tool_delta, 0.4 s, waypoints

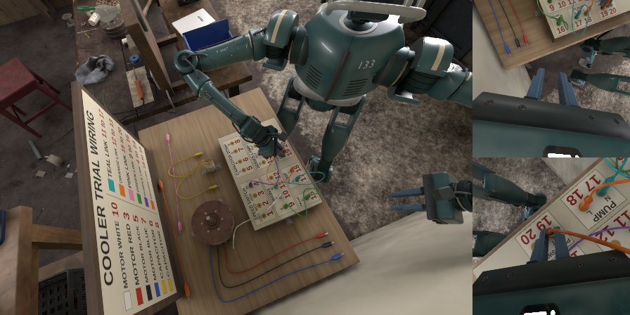R 121 775 363, 58 81 -8, -12 -1 -99, 12. L 395 618 131, -51 85 12, 22 0 97, 25. Base. Camera 1598, -7 91 41, 100 8 0

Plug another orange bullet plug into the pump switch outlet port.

R499501501500499501511 L500500500499501501500 B500500500
